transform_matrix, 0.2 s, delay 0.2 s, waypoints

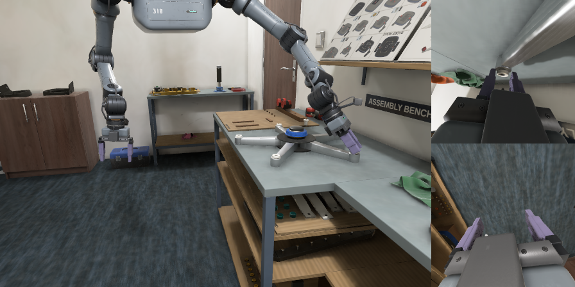R 171 -295 -10, 4 -11 -99, -21 -97 10, 94. L 562 498 48, 47 39 -79, -64 77 0, 33. Base. Camera 1268 -228 363, -91 29 -30, 31 95 -3
right matrix: 0.978 -0.206 0.036 0.171 -0.201 -0.973 -0.113 -0.295 0.059 0.104 -0.993 -0.010; gripper: 0.094
left matrix: -0.606 -0.641 0.471 0.562 -0.505 0.767 0.395 0.498 -0.614 0.002 -0.789 0.048; gripper: 0.033
base: 0.000 0.000 0.000

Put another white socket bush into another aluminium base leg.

right matrix: 0.978 -0.206 0.036 0.172 -0.201 -0.973 -0.113 -0.295 0.059 0.104 -0.993 -0.011
left matrix: -0.616 -0.640 0.460 0.555 -0.505 0.769 0.393 0.489 -0.605 0.010 -0.796 0.063; gripper: 0.025
base: -0.001 0.000 0.000
